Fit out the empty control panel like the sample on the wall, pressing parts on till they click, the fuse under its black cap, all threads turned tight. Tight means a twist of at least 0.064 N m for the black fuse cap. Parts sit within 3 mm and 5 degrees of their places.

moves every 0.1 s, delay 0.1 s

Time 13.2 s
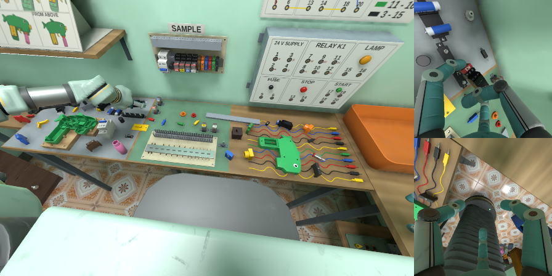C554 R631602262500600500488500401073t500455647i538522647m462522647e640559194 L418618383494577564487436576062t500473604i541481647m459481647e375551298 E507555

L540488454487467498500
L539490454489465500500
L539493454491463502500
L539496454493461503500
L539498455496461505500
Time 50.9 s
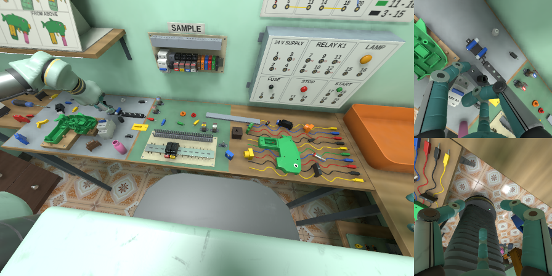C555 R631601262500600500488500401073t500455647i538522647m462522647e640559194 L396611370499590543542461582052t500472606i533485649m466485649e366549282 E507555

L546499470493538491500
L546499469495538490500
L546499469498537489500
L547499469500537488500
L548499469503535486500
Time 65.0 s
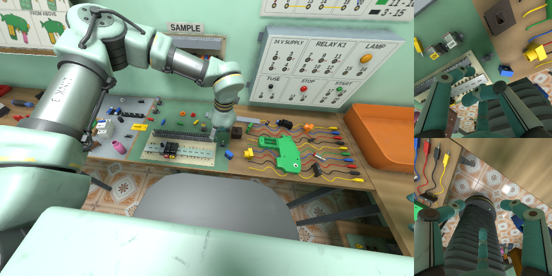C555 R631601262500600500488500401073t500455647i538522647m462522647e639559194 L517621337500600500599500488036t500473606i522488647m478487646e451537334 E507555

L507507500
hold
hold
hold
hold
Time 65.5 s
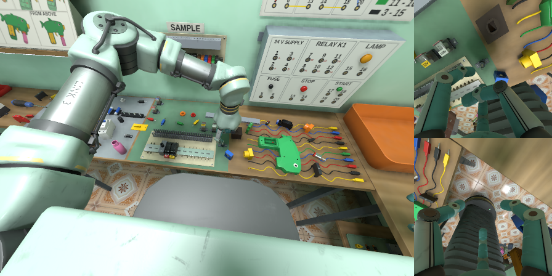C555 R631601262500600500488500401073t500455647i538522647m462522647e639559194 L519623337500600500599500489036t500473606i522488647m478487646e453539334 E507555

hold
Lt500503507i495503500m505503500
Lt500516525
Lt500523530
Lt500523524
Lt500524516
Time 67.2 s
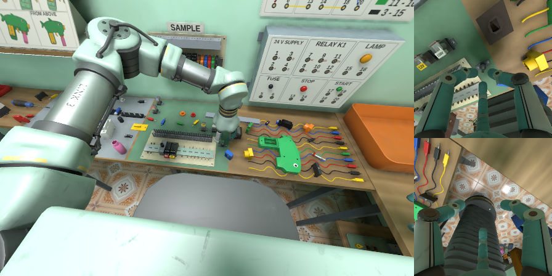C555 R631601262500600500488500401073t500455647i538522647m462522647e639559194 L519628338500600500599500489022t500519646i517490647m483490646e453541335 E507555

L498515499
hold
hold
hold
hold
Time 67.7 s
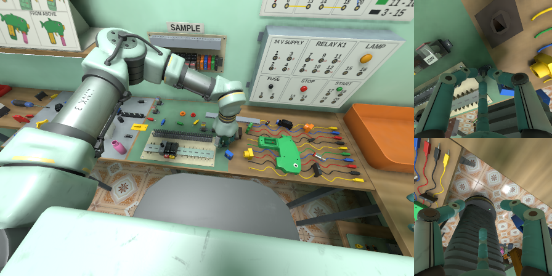C555 R631601262500600500488500401073t500455647i538522647m462522647e639559194 L518633338499600500599501489022t500519646i517490647m483490646e454545335 E507555

Lt500491500i492505500m508505500
Lt500488499i489506499m510506499
Lm510506499
hold
Lt500495499i494504497m504502499
Lt500493499i491506496m506504498
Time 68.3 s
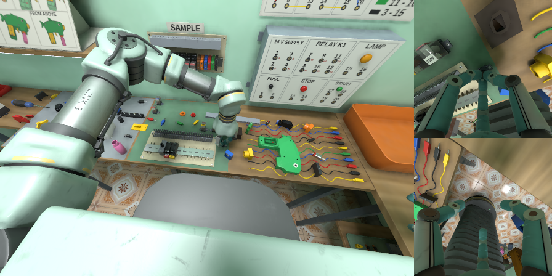C555 R631601262500600500488500401073t500455647i538522647m462522647e639559194 L518633338500600500599501489003t500509646i509495647m492495647e454545335 E507555

Lt500490498i488508494m508505497
Lt500489496i486509492m510506495
Lt500488493i484510489m512507492
Lt500487491i483511488m513507491
hold
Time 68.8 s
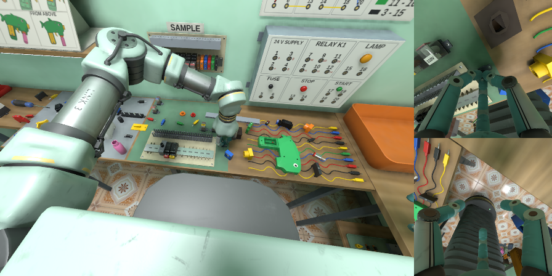C555 R631601262500600500488500401073t500455647i538522647m462522647e639559194 L518633338500600500599500489000t500507647i508495647m493496647e454545335 E507555

hold
hold
L499492499
L499485499
L499475499
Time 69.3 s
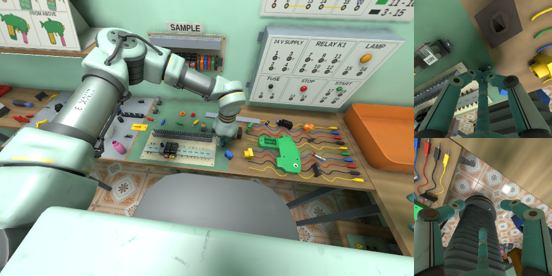C555 R631601262500600500488500401073t500455647i538522647m462522647e639559194 L518632337499600500599501489000t500507646i508496647m493496647e454544335 E507555

L496469499
L483466498
L466466496
L447471495
L435478493
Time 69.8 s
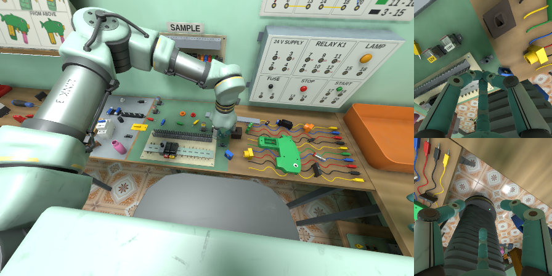C555 R631601262500600500488500401073t500455647i538522647m462522647e639559194 L511619337500600500599500489000t500507646i508496647m492496647e442534333 E507555

L429485493
L428488492
L429489493
L429490492e435490471
L430492493
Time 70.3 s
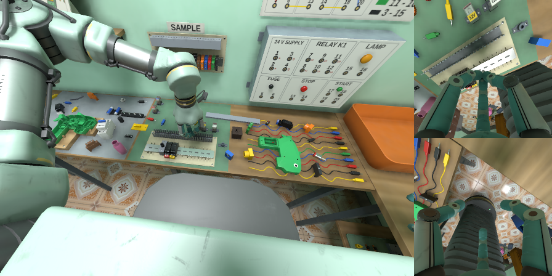C555 R631601262500600500488500401073t500455647i538522647m462522647e640559194 L480612334500600500599500489000t500507646i508496647m492496647e412529324 E507555

L434496493
L449506494
L467516496
L484521498
L494519499
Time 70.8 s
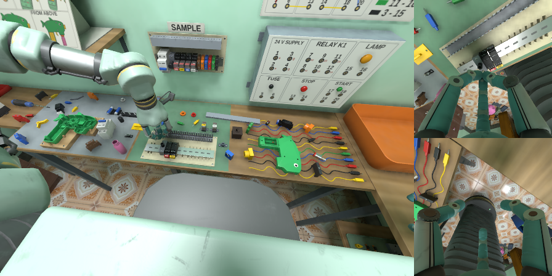C554 R631601262500600500488500401073t500455647i538522647m462522647e640559194 L457614332500600500599500489000t500507646i508496647m492496647e394531314 E507555

L499512499t500499499i496502497m504501498
Lt500498498i494504495m506502496
Lt500497498i492505494m508503495
L499499499500501500500t500494497i489507492m510504494
Lt500492496i487508491m512505493
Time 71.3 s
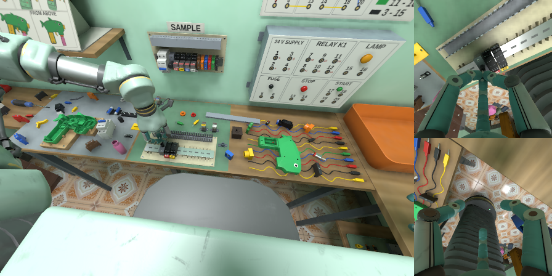C555 R631601262500600500488500401073t500455647i538522647m462522647e640559194 L457619332499600500599501489002t500509646i508496646m493496646e394533314 E507555

Lt500490495i485508490m513505492
hold
hold
L498499499501500500500t500498500i497502500m502501500
L498499498502500501500t500496499i495503499m504502499
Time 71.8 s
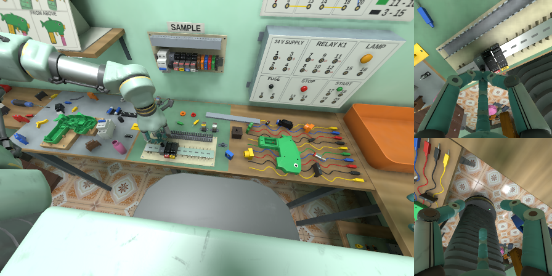C555 R631601262500600500488500401073t500455647i538522647m462522647e640559194 L457619332499600500599501488001t500508646i508496646m493496646e394533315 E507555

Lt500494498i493504498m506503499
Lt500492497i489506496m509504497
L499501499t500490495i487507494m511505495
L498504499t500489493i485509490m513506492
L498506499
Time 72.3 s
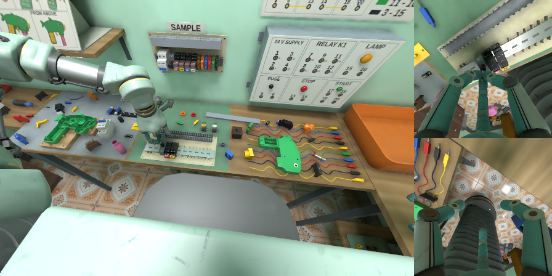C555 R631601262500600500488500401073t500455647i538522647m462522647e640559194 L456619332498600502599502488001t500508647i508495648m492496648e394533315 E507555

L499506499
L499505499t500498499i497503496m504502496
L499505499t500497498i496504495m505502495
L499505499t500496498i496505495m506503495
L499506499t500494497i492507493m509504493
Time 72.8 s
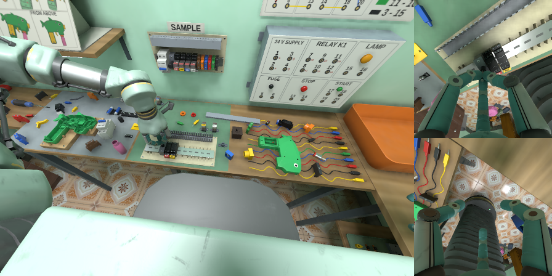C555 R631601262500600500488500401073t500455647i538522647m462522647e640559194 L456622331498600501599502488002t500508646i508495646m492496646e394535315 E507555

L499506500t500493496i489508492m511505493
L499506500t500491495i486509492m513506493
hold
L499501499
Lt500498499i496501499m502501500
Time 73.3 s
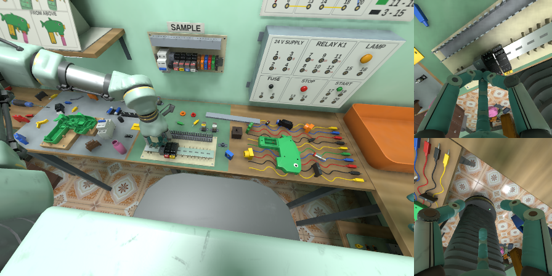C555 R631601262500600500488500401073t500455647i538522647m462522647e640559194 L456625332498600501599502488001t500508646i508496646m493496645e395536316 E507555

Lt500497499i493502498m504502500
Lt500495499i490503497m505502500
Lt500505499i503497499m494496500
Lt500513499i509495500m491495500
Lt500511497i509495499
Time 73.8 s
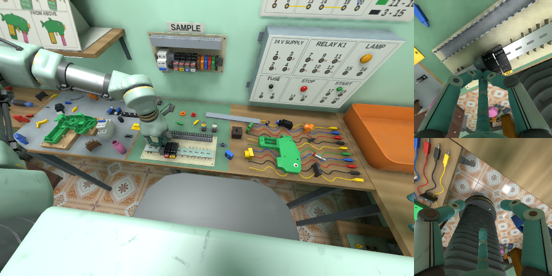C555 R631601262500600500488500401073t500455647i538522647m462522647e640559194 L456625332498600501599502488005t500510646i509495647m491495646e395537316 E507555

Lt500512498i509496499m491495499
Lt500519501i510494500m491494499
Lt500523502i512493500m489493500
Lt500519502i513492501m486492501
Li514492501m485491502
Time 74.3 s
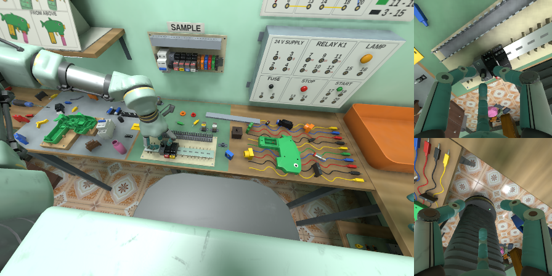C555 R631601262500600500488500401073t500455647i538522647m462522647e640559194 L456625331498600501599502488046t500538646i525486646m477487646e395537316 E507555

Li512493500m486492501
hold
Lt500501500
hold
Li501499500
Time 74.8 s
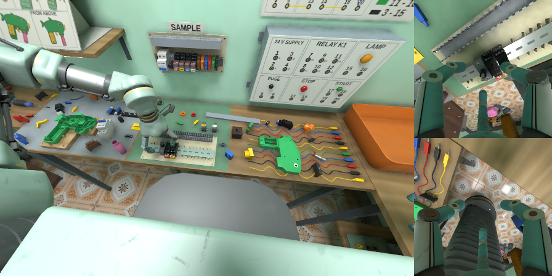C555 R631601262500600500488500401073t500455647i538522647m462522647e640559194 L456625332498600501599502488073t500545647i539478646m461478647e395537316 E507555

hold
L499497499
L500488499500499500500
L504479501500497500500
L519478506500487500500
L536485511500476499500e533493520
L550492516501466499500
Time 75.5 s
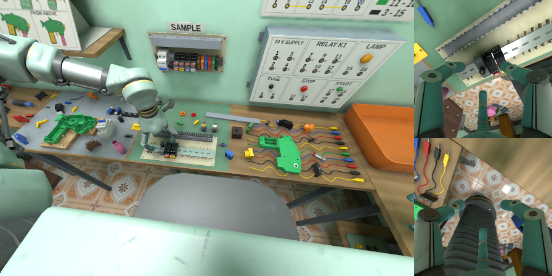C554 R631601262500600500488500401073t500455647i538522647m462522647e640559194 L460619333498600501600502497074t500545647i539478647m461477647e400533319 E507555

L556496517501461499500
L555498517501457499500
L553499516501455498500
L550499515501454497500
L548499514501453497500
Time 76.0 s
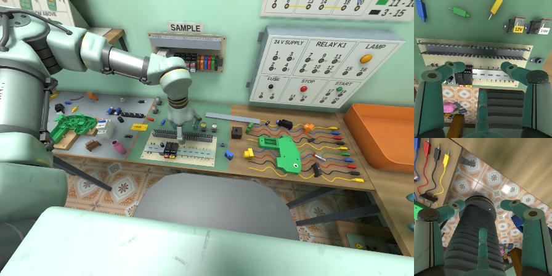C555 R631602262500600500488500401073t500455647i538522647m462522647e639559194 L484618341499600501582500557074t500545647i539478647m461477647e421537329 E507555

L547499514501453498500
L548499515501452498500
L548500515501452498500
L548500515501452497500
L548499515501453497500
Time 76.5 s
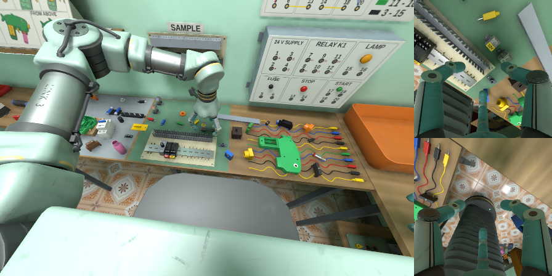C555 R631602262500600500488500401073t500455647i538522647m462522647e639559194 L506618348501600502522498598074t500545647i539478647m461477647e440543334 E507555

L548499515500453497500
L550500515500454498500
L551501515500455498500
L551503515501459497500
L549505515501463497500
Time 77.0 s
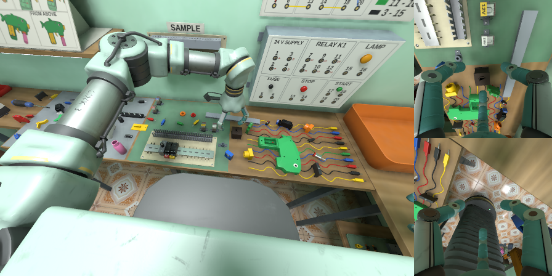C555 R631601262500600500488500401073t500455647i538522647m462522647e639559194 L529619355502600503452498588074t500545647i539478647m461477647e463549334 E507555

L543508513501469497500
L535510511501476498500
L523511507501484498500
L513511504501491498500
L504507502501496499500
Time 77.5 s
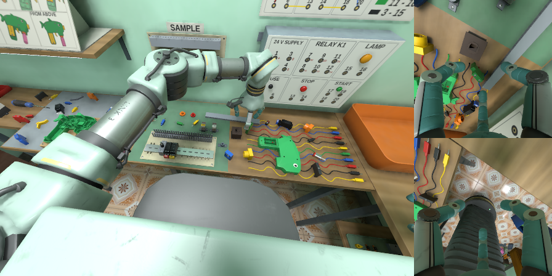C555 R631602262500600500488500401073t500455647i538522647m462522647e639559194 L546623361503600504421500561074t500545647i539478647m461477647e479555330 E507555

hold
L499499499
hold
hold
hold
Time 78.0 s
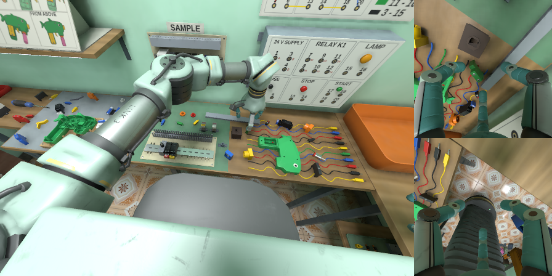C555 R631601262500600500488500401073t500455647i538522647m462522647e639559194 L547625361504600505420500560074t500545647i539478647m461477647e480556330 E507555

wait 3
L498498499
hold
hold
L499498499
hold
hold
Lt500480500
Lt500484503
Lt500474495
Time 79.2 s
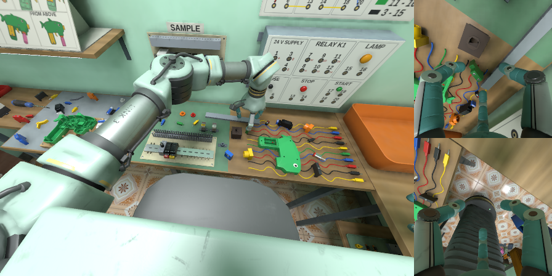C555 R631601262500600500488500401073t500455647i538522647m462522647e639559194 L547625361504600505420500560067t500536647i539478647m461477647e480556330 E507555

Lt500468485
Lt500468482
Lt500475484
Lt500480486
Lt500482487
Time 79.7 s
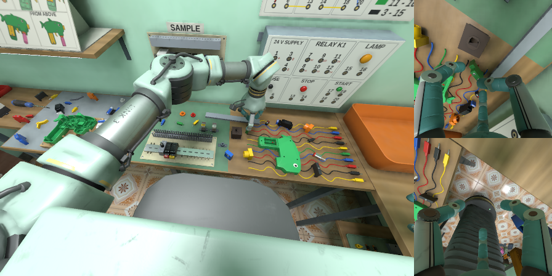C555 R631601262500600500488500401073t500455647i538522647m462522647e639559194 L547625361504600505420500560050t500491627i539478647m461477647e480556330 E507555

Lt500484486
Lt500490486
hold
Lt500498494
Lt500500495
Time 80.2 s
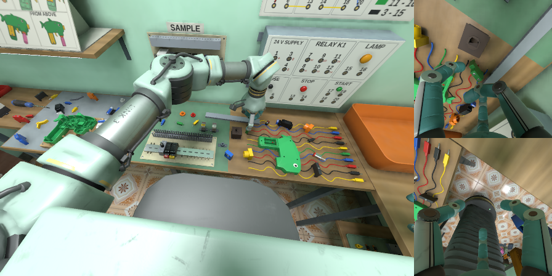C555 R631601262500600500488500401073t500455647i538522647m462522647e639559194 L547625361504600505420500560061t500474609i539478647m461477647e480556330 E507555

L499501499t500500496
L499510499501500499500
L500520500501501499500
L500525500
L500522501
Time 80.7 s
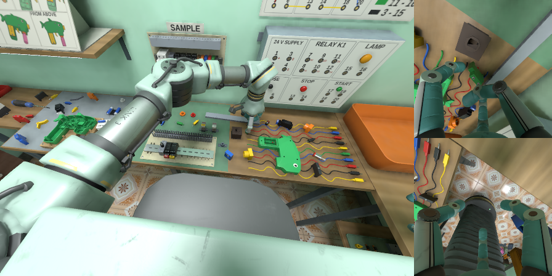C555 R631601262500600500488500401073t500455647i538522647m462522647e639559194 L547630362505600506420500560061t500474605i539478647m461477647e481560329 E507555

L500514500t500500501
hold
Lt500500502
hold
Lt500500502
Lt500500502i491505500m509506500
Li487507501m513508501
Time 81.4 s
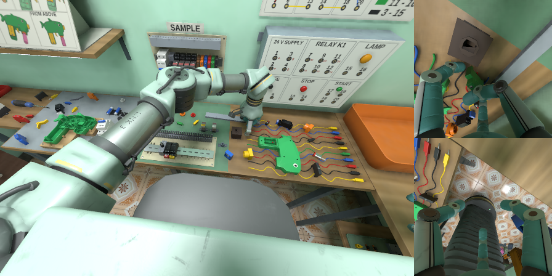C555 R631601262500600500488500401073t500455647i538522647m462522647e639559194 L547634362505600506420500561061t500474608i539478647m461478647e482562329 E507555

Li487507500m513508500
Li489507500m511506500
Li486508498m516507497
Li485507498
Li485504498
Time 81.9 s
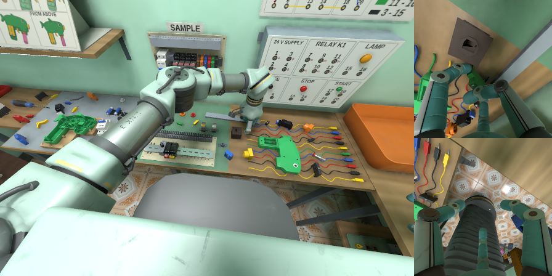C555 R631601262500600500488500401073t500455647i538522647m462522647e639559194 L547634362505600506420500561045t500474609i530487648m471487648e482562329 E507555

L498499499i485502497m515502497
hold
hold
hold
L499492499
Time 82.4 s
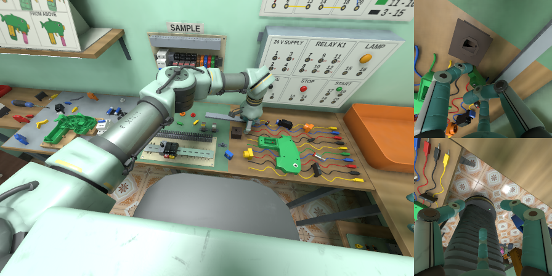C555 R631601262500600500488500401073t500455647i538522647m462522647e639559194 L547634362505600506420500560044t500474609i529487649m470488649e481562329 E507555

L498482498
L496467496500499500500
L490457491499498500500
L476458482498494500500
L461467472497490499500
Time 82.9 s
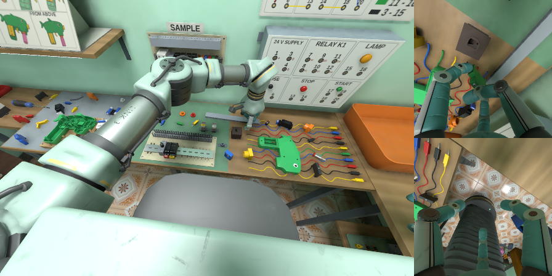C555 R631602262500600500488500401073t500455647i538522647m462522647e639559194 L545623360504600505419500559044t500474609i529487649m470488649e476553331 E507555

L449479466496486499500
L444487463496484500500
L443493463496482501500
L443497463496482501500
R500499499 L443500463495482501500
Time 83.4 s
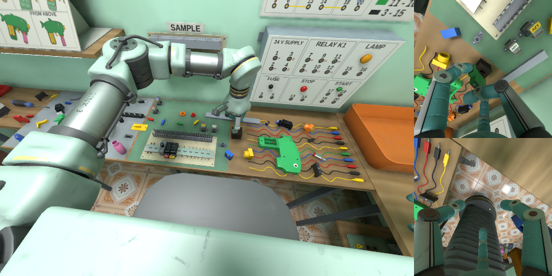C555 R631601262500600500488500401073t500455647i538522647m462522647e639559194 L523615345504600502408503539044t500474609i529487649m471488649e449549335 E507555

L444504464495483502500
L445509465495484502500
L449514467496486502500
L462521475497491502500
L476526485498495501500
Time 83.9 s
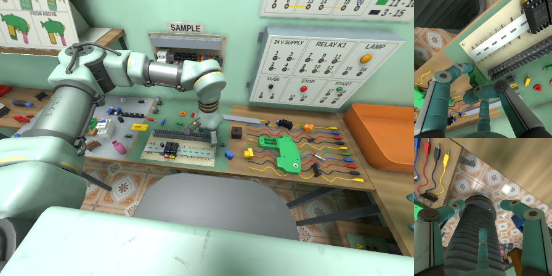C555 R631601262500600500488500401073t500455647i538522647m462522647e639559194 L500619330503600497401503515044t500474609i529487649m471488649e427554333 E507555

L489525493499498501500
L496520497
L499511499
L499505499
L499500499
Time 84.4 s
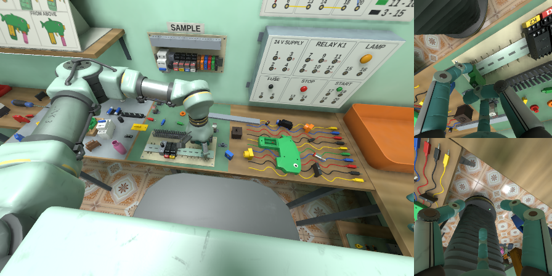C555 R631602262500600500488500401073t500455647i538522647m462522647e639559194 L496628327501600496401502513044t500474609i529487649m471488649e425560332 E507555

hold
hold
hold
hold
hold
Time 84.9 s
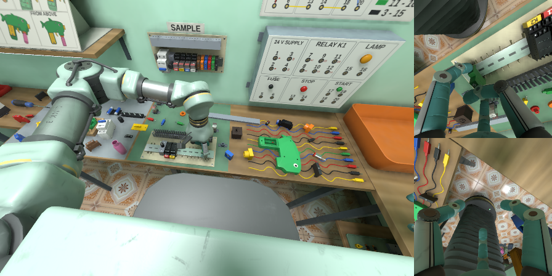C555 R631602262500600500488500401073t500455647i538522647m462522647e639559194 L496628327501600496401502513044t500474609i529487649m471488649e425560333 E507555

hold
hold
L500499500
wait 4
L499500498501499500500
L499501498502499500500
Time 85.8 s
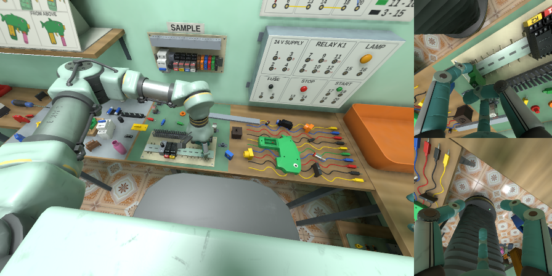C555 R631602262500600500488500401073t500455647i538522647m462522647e639559194 L496628328501600496401502512044t500474609i529487649m471488649e425560333 E507555

L499503498
L499505499
L499506499
L499505499
L499502498501500500500
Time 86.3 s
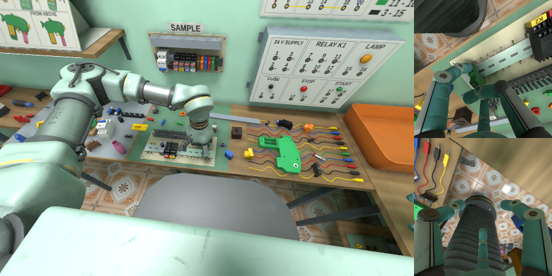C555 R631602262500600500488500401073t500455647i538522647m462522647e639559194 L496631327501600497401502512044t500474609i529487649m471488649e426562333 E507555

L499501497
L499500496504500500500
L499501496507500499500
L499501496508500499500
L499501497507500499500
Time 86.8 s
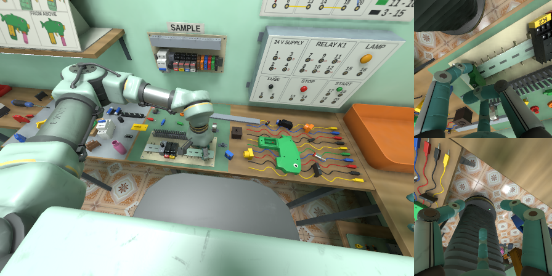C555 R631602262500600500488500401073t500455647i538522647m462522647e639559194 L496632326502600505401501512044t500474609i529487649m470488649e426562333 E507555

L499500498504500499500
hold
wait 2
L499499499
L499500499
L498500499
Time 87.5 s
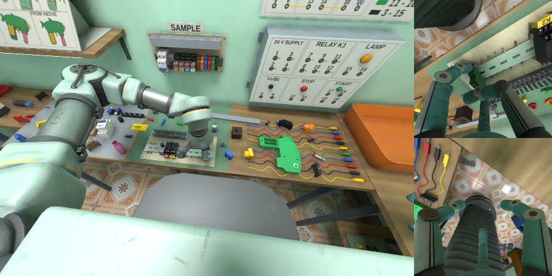C555 R631602262500600500488500401073t500455647i538522647m462522647e639559194 L496632326503600508401502512044t500474609i529487649m470488649e426562333 E507555

hold
hold
hold
L499500499
L499503499
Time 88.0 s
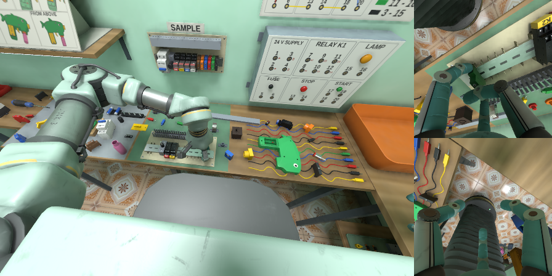C555 R631602262500600500488500401073t500455647i538522647m462522647e639559194 L496633326503600508401502512044t500474609i529487649m470488649e426562333 E507555

L499505499
L499506499
L498508499e503503500
L498510499
L498512499500500501500
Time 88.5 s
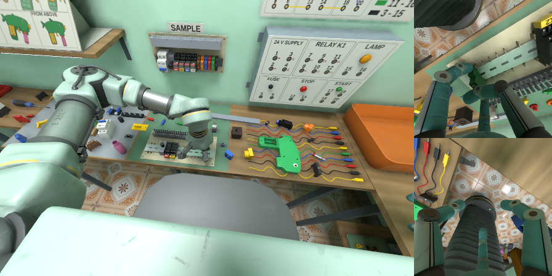C554 R631602262500600500488500401073t500455647i538522647m462522647e639559195 L496634327503600508401502512043t500474609i529488648m470488649e426563333 E507555

L498513499
L498513499
L499499499500500500500t500500502
hold
L499498499500500501500t500500505
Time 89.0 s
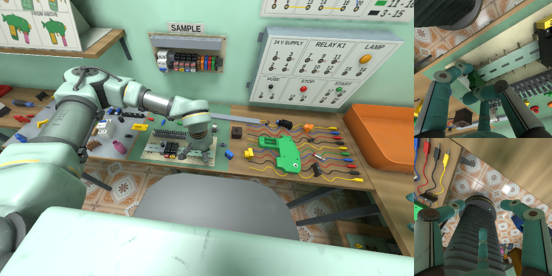C554 R631602262500600500488500401073t500455647i538522647m462522647e640559195 L496635327504600508401503512044t500473609i529487649m470488649e426563333 E507555

Lt500501505
Lt500502503
Lt500503500m516503496
L499500499t500501498i510494500m492495500
Li515491500m486492500
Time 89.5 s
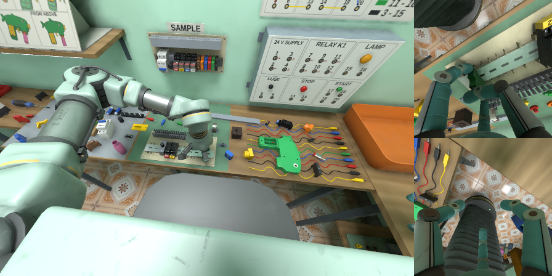C555 R631602262500600500488500401073t500455647i538522647m462522647e639559194 L496635326503600508401502512044t500475610i529487649m469487649e426563333 E507555

Li515491500m485490500
L499499499t500499500i510493499m490493499
Lt500500502i500499499m501499499
Lt500500501i495502500m506502500
Lt500501499m506503500
